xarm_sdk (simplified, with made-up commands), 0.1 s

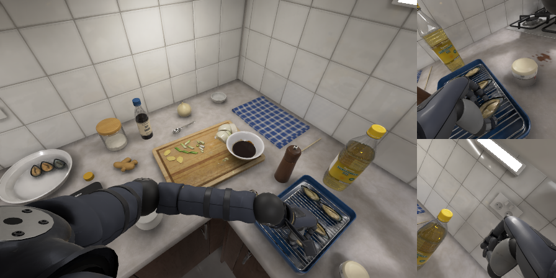R 586 -328 317, 40 -8 -91, 89 -20 40, 0, tips 21 44 80, 17 48 125, 6 44 74, -10 40 66, -22 39 60. L 407 -133 36, -15 -27 -95, -80 60 -5, 22, tips 15 -20 124, 15 -70 125, 7 -44 68, -10 -41 60, -21 -40 55. Base. Head 25 46. Camera 123 34 650, 63 29 -72, 42 -91 0
right.set_servo_cartesian([585.6, -328.4, 316.7, 156.2, -0.3, 77.8])
right.set_gripper_position(0)
right.move_thumb(20.7, 44.1, 80.2)
right.move_index(17.1, 48.3, 124.7)
right.move_middle(6.2, 43.8, 74.3)
right.move_ring(-9.8, 40.2, 66.1)
right.move_little(-21.8, 39.1, 60.0)
left.set_servo_cartesian([407.3, -132.8, 36.2, -177.1, -17.8, -127.9])
left.set_gripper_position(197)
left.move_thumb(14.8, -20.0, 124.5)
left.move_index(14.9, -70.4, 125.0)
left.move_middle(6.6, -44.1, 67.7)
left.move_ring(-9.7, -41.3, 60.2)
left.move_little(-21.1, -40.1, 54.7)
base.move(0.0, 0.0, 0.0)
head.move(25.1, 45.9)

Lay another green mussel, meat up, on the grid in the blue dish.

right.set_servo_cartesian([585.5, -328.1, 316.8, 156.2, -0.3, 77.8])
right.move_thumb(20.6, 44.2, 80.2)
right.move_index(16.9, 47.6, 124.8)
right.move_middle(6.0, 43.6, 74.8)
right.move_ring(-9.5, 40.1, 66.3)
right.move_little(-22.0, 38.7, 60.1)
left.set_servo_cartesian([407.3, -132.8, 36.4, -177.1, -17.8, -127.9])
left.set_gripper_position(233)
left.move_thumb(14.8, -16.5, 124.4)
left.move_index(14.9, -74.0, 125.1)
left.move_middle(6.6, -44.0, 67.4)
left.move_ring(-9.8, -41.3, 60.2)
left.move_little(-21.1, -40.6, 54.3)
base.move(-0.1, 0.0, 0.0)
head.move(25.0, 45.9)
